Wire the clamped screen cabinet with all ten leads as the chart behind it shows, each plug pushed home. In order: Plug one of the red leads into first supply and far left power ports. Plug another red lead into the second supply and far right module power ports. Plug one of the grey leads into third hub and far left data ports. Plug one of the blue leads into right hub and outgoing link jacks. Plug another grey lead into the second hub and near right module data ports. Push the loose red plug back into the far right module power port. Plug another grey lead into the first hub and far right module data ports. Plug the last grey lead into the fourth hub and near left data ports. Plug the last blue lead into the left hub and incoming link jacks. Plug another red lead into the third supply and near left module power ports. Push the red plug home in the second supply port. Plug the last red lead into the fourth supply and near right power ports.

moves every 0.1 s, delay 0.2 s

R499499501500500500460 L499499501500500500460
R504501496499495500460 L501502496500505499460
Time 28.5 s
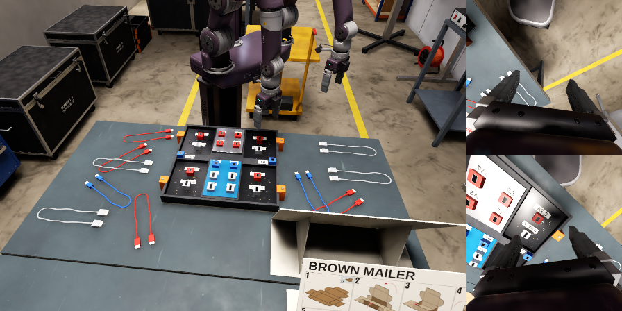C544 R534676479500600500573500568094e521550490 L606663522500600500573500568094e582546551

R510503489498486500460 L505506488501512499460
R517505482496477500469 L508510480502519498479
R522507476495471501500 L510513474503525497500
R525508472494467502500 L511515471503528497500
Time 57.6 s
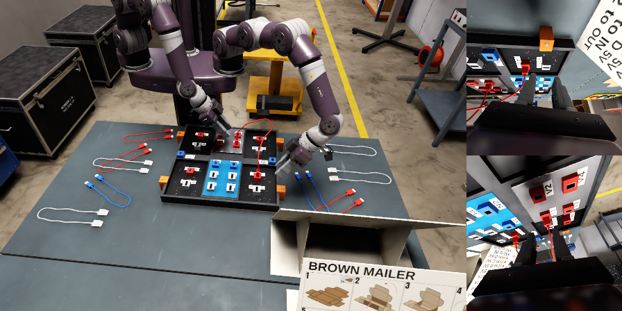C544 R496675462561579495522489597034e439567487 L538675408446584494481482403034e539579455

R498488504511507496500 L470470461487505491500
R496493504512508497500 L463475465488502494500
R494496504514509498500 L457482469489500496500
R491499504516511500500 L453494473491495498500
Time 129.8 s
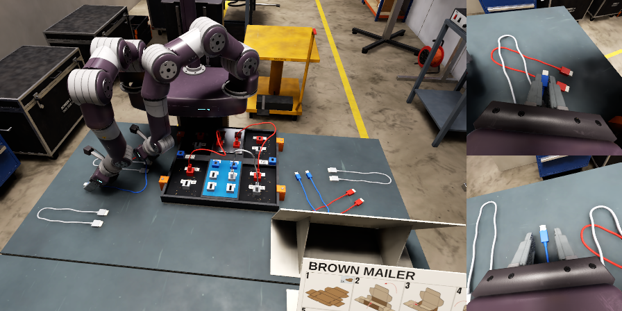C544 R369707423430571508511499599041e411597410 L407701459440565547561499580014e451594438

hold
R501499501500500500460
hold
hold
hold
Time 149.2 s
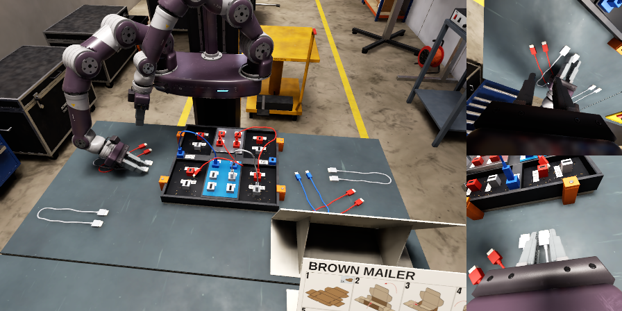C544 R415703441581558493492500400023e383604462 L412669467473596493525500403049e470561488

R497497449 L497549478501499503500
R498495444499502500500 L499553476500499503500
R499493447497503501500 L501550476498499504500
R500493459 L503539482497499504500
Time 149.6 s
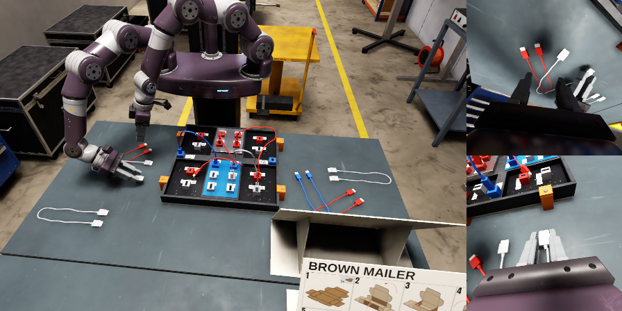C544 R414702422582557494491502400023e388611455 L411688459471595494526502403049e463577480

R501494473498502500500 L504525489497499503500
R501496486 L503512495
R501498496499501500500 L501503498
hold
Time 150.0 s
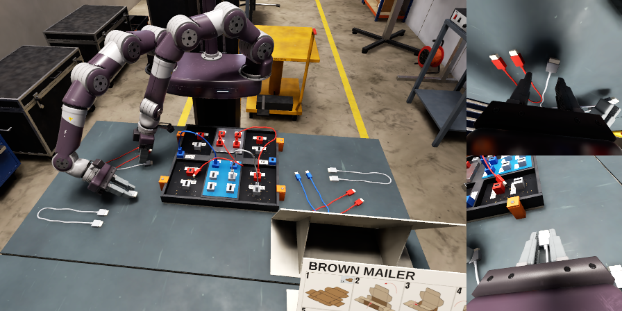C544 R414700406581558491488500401023e390616452 L412703452468594492527501404049e464590476

hold
hold
hold
hold
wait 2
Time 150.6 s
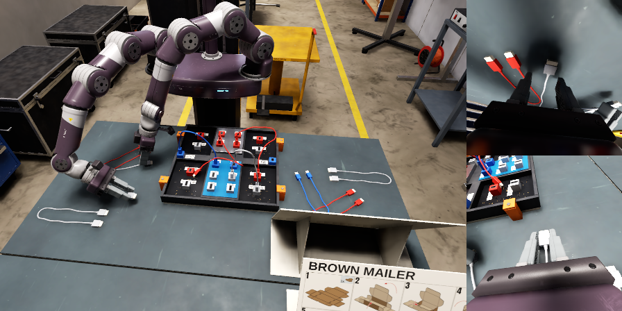C544 R414700406581558490488500401023e390616452 L412704452467594491527500404049e464590476

L503500500
L504501499
L505502498500501500500
L505502498
L505502499
L504503499499501501500
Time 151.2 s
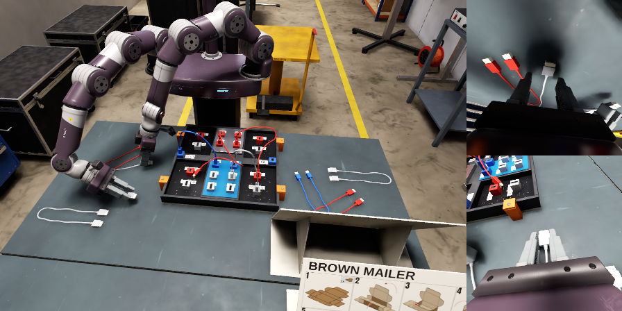C544 R414700406581558490488500401023e390616452 L413705451467594491526500403049e465591476

L502504500
L501504501500500500500
L501505501
L501505501
